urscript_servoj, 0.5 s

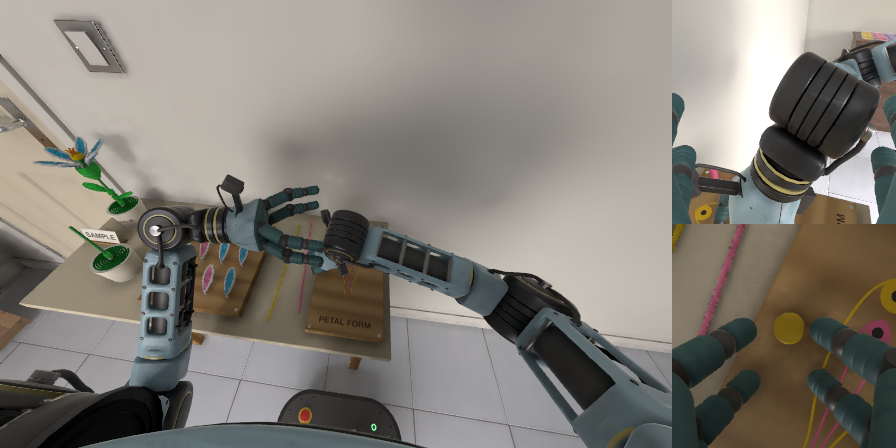R joints 55 13 -73 105 -141 91 -37, 440 64 29, 36 19 -92, 45 -89 -1, 30, tips 19 -23 131, 19 23 131, -19 23 131, -19 -24 131. L joints 1 13 9 136 -87 81 -129, 380 80 235, 22 -97 -7, -97 -23 5, 112, tips 19 66 131, 19 -66 131, -19 -66 131, -19 66 131. Torso joints 605. Base. Head 7 48. Camera 130 11 522, 66 8 -75, 12 -99 0
servoj([0.9660, 0.2188, -1.2695, 1.8388, -2.4599, 1.5963, -0.6392]) # right
rq_move(186) # right
set_thumb([0.019, -0.023, 0.131]) # right
set_index([0.019, 0.023, 0.131]) # right
set_middle([-0.019, 0.023, 0.131]) # right
set_ring([-0.019, -0.024, 0.131]) # right
servoj([0.0121, 0.2267, 0.1611, 2.3686, -1.5142, 1.4196, -2.2471]) # left
rq_move(0) # left
set_thumb([0.019, 0.066, 0.131]) # left
set_index([0.019, -0.066, 0.131]) # left
set_middle([-0.019, -0.066, 0.131]) # left
set_ring([-0.019, 0.066, 0.131]) # left
set_torso([0.605])
set_base([0.000, 0.000, 0.0000])
set_head([0.1251, 0.8464])

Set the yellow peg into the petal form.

servoj([0.9624, 0.2263, -1.2750, 1.8418, -2.4700, 1.5867, -0.6394]) # right
rq_move(227) # right
set_thumb([0.019, -0.012, 0.131]) # right
set_index([0.019, 0.014, 0.131]) # right
set_middle([-0.019, 0.014, 0.131]) # right
set_ring([-0.019, -0.015, 0.131]) # right
set_head([0.1235, 0.8460])
